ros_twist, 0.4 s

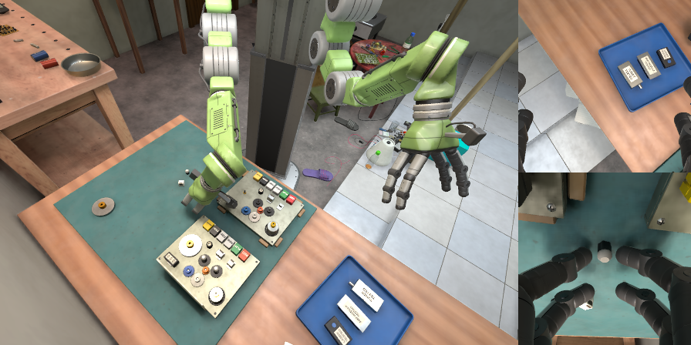R 581 -40 876, -5 -42 -91, 99 -12 0, 19, tips 18 -18 147, 18 17 146, -18 17 147, -18 -17 147. L 509 469 1120, 53 36 -77, 56 -83 0, 126, tips 18 74 147, 18 -74 147, -18 -74 147, -18 74 147. Base. Camera 886 219 1518, -58 -16 -80, -35 93 8

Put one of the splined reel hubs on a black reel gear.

right_twist: {linear: {x: 0.000, y: 0.000, z: -0.003}, angular: {x: 0.00, y: 0.00, z: 0.00}}
right_gripper: {position: 0.013}
right_thumb: {thumb_x: 0.000, thumb_y: 0.013, thumb_z: 0.000}
right_index: {index_x: 0.000, index_y: -0.010, index_z: 0.000}
right_middle: {middle_x: 0.000, middle_y: -0.014, middle_z: 0.001}
right_ring: {ring_x: 0.000, ring_y: 0.013, ring_z: 0.000}
left_twist: {linear: {x: 0.000, y: 0.000, z: 0.000}, angular: {x: 0.00, y: 0.00, z: 0.00}}
left_gripper: {position: 0.126}
left_thumb: {thumb_x: 0.000, thumb_y: 0.000, thumb_z: 0.000}
left_index: {index_x: 0.000, index_y: 0.000, index_z: 0.000}
left_middle: {middle_x: 0.000, middle_y: 0.000, middle_z: 0.000}
left_ring: {ring_x: 0.000, ring_y: 0.000, ring_z: 0.000}
cmd_vel: {linear: {x: 0.000, y: 0.000}, angular: {z: 0.000}}
